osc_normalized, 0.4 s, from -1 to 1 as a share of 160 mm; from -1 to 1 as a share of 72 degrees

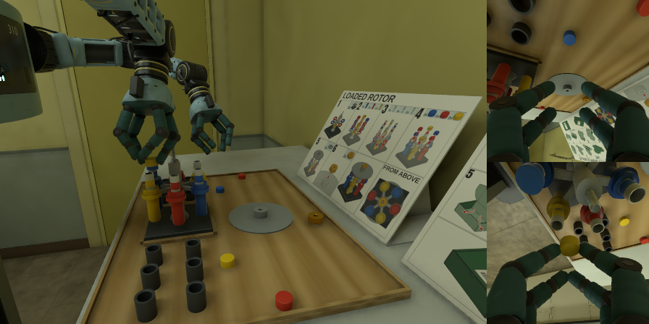R 372 -143 182, -14 -38 -91, 93 -37 1, 18, tips 18 -15 131, 19 19 131, -19 7 128, -19 -7 128. L 522 68 143, 22 -53 -82, 92 39 0, 29, tips 19 23 131, 19 -22 131, -19 -22 131, -19 23 131. Base. Camera 449 -638 301, 19 94 -28, 98 -21 -3

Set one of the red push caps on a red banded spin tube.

[-0.022, 0.036, -0.034, 0.000, 0.000, 0.000, 0.94, 0.000, 0.000, 0.000, 0.000, 0.000, 0.000, 0.000, 0.000, 0.000, 0.000, 0.000, 0.000, 0.347, 0.325, -0.287, 0.022, 0.007, -0.064, 0.48, 0.000, 0.000, 0.000, 0.000, 0.000, 0.000, 0.000, 0.000, 0.000, 0.000, 0.000, 0.000, 0.000, 0.000, 0.000]
